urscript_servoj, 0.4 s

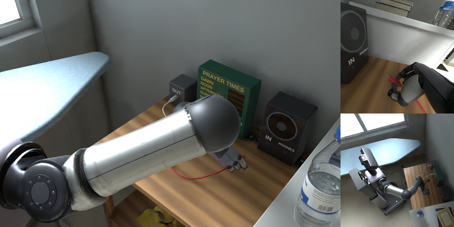R joints 141 56 11 114 68 86 9, 426 -425 809, 43 -35 -83, -64 -77 -1, 2, tips 16 28 90, 16 47 91, 6 38 52, -8 36 47. Torso joints 644. Base. Camera -206 -471 1473, 73 28 -63, 34 -94 -1
servoj([2.4648, 0.9740, 0.1979, 1.9850, 1.1902, 1.5024, 0.1634])
rq_move(249)
set_thumb([0.016, 0.028, 0.090])
set_index([0.016, 0.047, 0.091])
set_middle([0.006, 0.038, 0.052])
set_ring([-0.008, 0.036, 0.047])
set_torso([0.644])
set_base([0.000, 0.000, 0.0000])

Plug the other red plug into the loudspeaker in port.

servoj([2.3689, 0.9800, 0.1793, 1.7640, 1.0211, 1.2323, -0.0539])
rq_move(255)
set_thumb([0.017, 0.037, 0.086])
set_index([0.017, 0.039, 0.086])
set_middle([0.006, 0.037, 0.053])
set_base([0.000, 0.000, -0.0001])
